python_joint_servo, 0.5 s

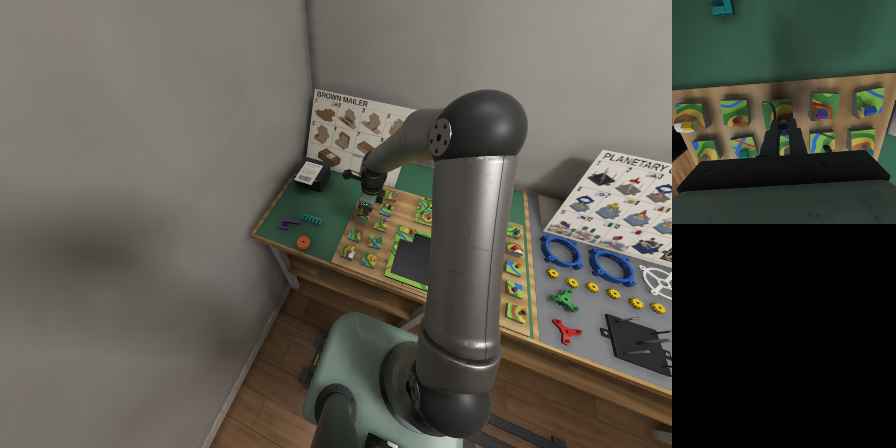R joints -23 38 8 105 -8 38 -55, 488 249 69, 0 0 -100, 100 1 0, 12. Torso joints 526. Base. Camera -2 176 724, 51 20 -84, 37 -93 0
arm.servo_j([-0.398, 0.662, 0.143, 1.826, -0.145, 0.659, -0.953])
arm.gripper.move(0.012)
torso.move(0.526)
base.move(0.000, 0.000, 0.000)

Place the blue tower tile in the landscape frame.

arm.servo_j([-0.369, 0.498, -0.053, 2.011, 0.038, 0.634, -0.536])
arm.gripper.move(0.000)
